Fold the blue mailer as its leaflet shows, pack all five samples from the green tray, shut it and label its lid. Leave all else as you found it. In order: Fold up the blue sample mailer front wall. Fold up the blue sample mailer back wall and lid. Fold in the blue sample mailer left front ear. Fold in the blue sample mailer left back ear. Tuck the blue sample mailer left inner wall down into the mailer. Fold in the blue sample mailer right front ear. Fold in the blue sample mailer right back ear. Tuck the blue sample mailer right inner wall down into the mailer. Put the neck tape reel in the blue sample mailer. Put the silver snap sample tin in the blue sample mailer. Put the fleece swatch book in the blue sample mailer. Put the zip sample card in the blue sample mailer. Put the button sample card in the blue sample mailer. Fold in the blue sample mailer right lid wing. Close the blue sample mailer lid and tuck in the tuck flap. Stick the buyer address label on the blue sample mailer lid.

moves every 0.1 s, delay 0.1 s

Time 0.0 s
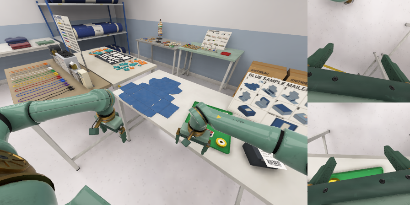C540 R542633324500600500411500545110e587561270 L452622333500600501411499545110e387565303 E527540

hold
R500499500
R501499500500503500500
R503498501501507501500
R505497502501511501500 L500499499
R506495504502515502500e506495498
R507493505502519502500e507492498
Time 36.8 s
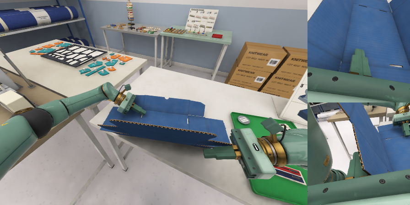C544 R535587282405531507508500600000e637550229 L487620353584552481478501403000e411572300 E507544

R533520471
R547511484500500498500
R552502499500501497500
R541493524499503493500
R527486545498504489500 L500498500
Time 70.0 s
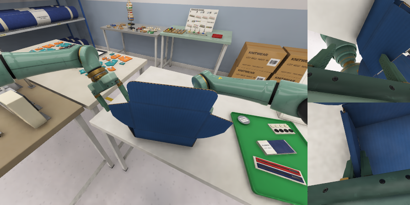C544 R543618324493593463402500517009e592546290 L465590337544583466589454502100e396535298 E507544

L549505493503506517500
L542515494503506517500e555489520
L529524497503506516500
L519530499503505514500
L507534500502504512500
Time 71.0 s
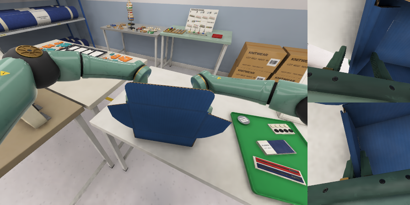C544 R543618324494593463402500517009e591546291 L483613334496595468599499484046e432534311 E507544

L496503498495500501500
hold
hold
L497502499500500501478
hold
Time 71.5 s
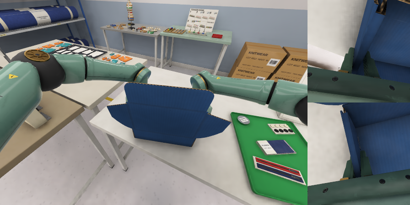C544 R542618324494593463401500517009e590546291 L483614334495593463599498484020e433537312 E507544

L497502499
L498501499
L499499499
L500497499
L500496499
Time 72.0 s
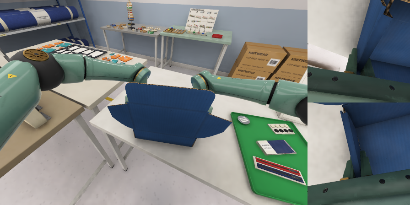C544 R543618324494593463401500517009e591546291 L482614334495593463599499484009e433536312 E507544

L500496499
hold
hold
hold
L500506499
L500513499500499500507
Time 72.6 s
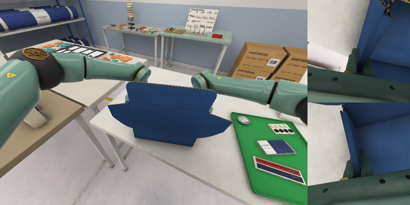C544 R543618324493593463401500517009e591546290 L482613334494593463599500484009e433536312 E507544

L499515499
L499516499
L499515499
L499512499
L499511499
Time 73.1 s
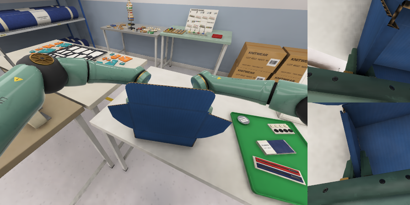C544 R543618324494593463402501517009e591547291 L482618334494593463599500484010e434539312 E507544

L499510498499500500500
hold
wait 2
L499509498
L499512498
hold
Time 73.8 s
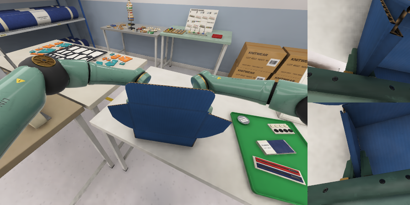C544 R543618324494593463402501517009e591546291 L482620334494593463599500484010e434540312 E507544

L499511498498499501514
L499510498498499501510
hold
R500500501 L498509497
L498508497496500501506
